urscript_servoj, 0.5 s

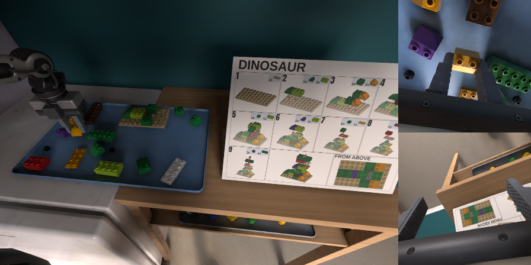R joints 12 125 5 134 -53 79 -142, 268 -302 233, 0 0 -100, 0 100 0, 110. L joints 105 77 -121 86 -85 74 25, 409 492 37, 0 0 -100, 30 -95 0, 30. Torso joints 409. Base. Head 15 46. Camera 118 21 433, 67 18 -72, 26 -97 0
servoj([0.2147, 2.1743, 0.0824, 2.3423, -0.9245, 1.3823, -2.4735]) # right
rq_move(0) # right
servoj([1.8347, 1.3518, -2.1146, 1.5093, -1.4912, 1.2895, 0.4388]) # left
rq_move(185) # left
set_torso([0.409])
set_base([0.000, 0.000, 0.0000])
set_head([0.2599, 0.8009])

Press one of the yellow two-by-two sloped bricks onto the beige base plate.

servoj([1.8428, 1.1671, -2.0438, 1.5657, -1.4607, 1.3479, 1.2272]) # left
rq_move(208) # left
set_base([0.000, 0.000, -0.0002])
